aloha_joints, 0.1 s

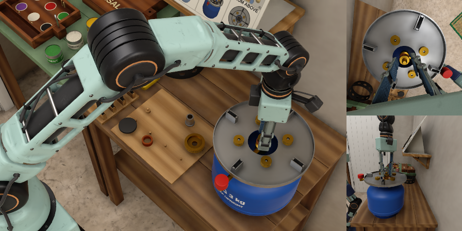R joints 30 41 12 85 -10 55 37, 555 -205 245, 0 0 -100, -78 -62 0, 37. Torso joints 391. Camera -5 -518 1214, 38 43 -82, 73 -68 -2
[0.516, 0.711, 0.215, 1.484, -0.172, 0.968, 0.645, 0.27, 0.391]

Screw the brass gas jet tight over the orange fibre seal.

[0.589, 0.722, 0.324, 1.487, -0.260, 0.976, 0.199, 0.27, 0.391]
